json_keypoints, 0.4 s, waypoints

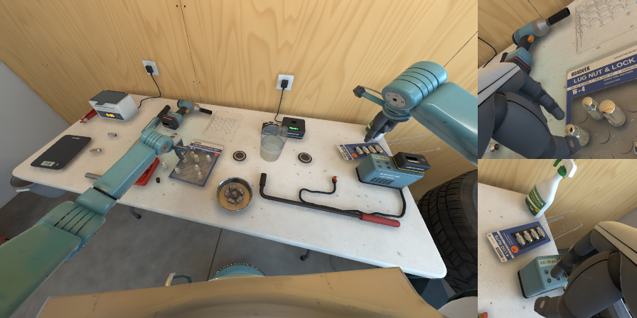R 479 -461 280, 0 0 -100, 41 -91 0, 17, tips 15 24 125, 15 69 126, 6 43 74. L 618 219 81, 3 -6 -100, -99 -10 -3, 14, tips 15 -26 125, 15 -67 126, 7 -43 74. Base. Head -4 52. Camera 136 -5 637, 61 -4 -79, -7 -100 0
{"right": {"points": [479.1, -460.3, 400.4, 471.8, -443.7, 280.3, 487.0, -477.5, 280.5], "thumb": [15.0, 24.0, 124.7], "index": [15.2, 68.9, 125.6], "middle": [6.3, 43.4, 74.1]}, "left": {"points": [613.9, 226.0, 201.1, 600.7, 217.4, 80.9, 635.0, 220.8, 81.8], "thumb": [15.3, -25.9, 124.6], "index": [15.3, -67.4, 125.5], "middle": [6.5, -43.3, 74.1]}, "base": [0.0, 0.0, 0.000], "head": [-0.069, 0.907]}

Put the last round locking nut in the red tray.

{"right": {"points": [479.0, -460.5, 400.0, 471.7, -443.7, 279.9, 486.9, -477.5, 280.0], "thumb": [14.8, 24.0, 124.7], "index": [15.4, 69.0, 125.2], "middle": [6.6, 43.4, 74.8]}, "left": {"points": [627.5, 167.0, 193.2, 611.2, 167.4, 73.1, 645.6, 166.3, 73.4], "thumb": [15.5, -25.8, 124.4], "index": [15.3, -66.9, 125.5], "middle": [6.5, -43.4, 74.3]}}
